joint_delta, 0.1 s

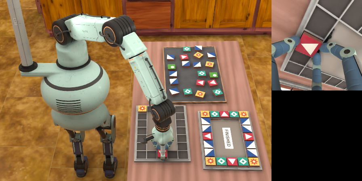R joints 133 66 78 10 43 -143, -437 -434 787, 2 0 -100, 100 4 2, 33, tips 0 -44 146, 12 8 145, -13 7 145. Torso joints 277. Base. Camera -1450 -435 2104, 72 7 -69, 6 -100 -4

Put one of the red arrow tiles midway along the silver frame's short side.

R500500500500500500520t500485500i508504499m492505500 B500500500
